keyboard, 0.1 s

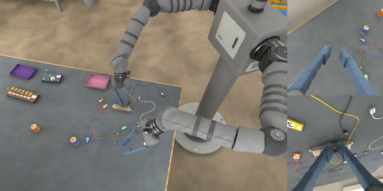R -135 990 593, 3 87 -49, 98 -11 -14, 7. L -92 831 277, -73 64 -24, -31 0 95, 22. Camera 1016, -1 84 55, 100 2 0

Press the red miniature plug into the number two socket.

R> a1 z10
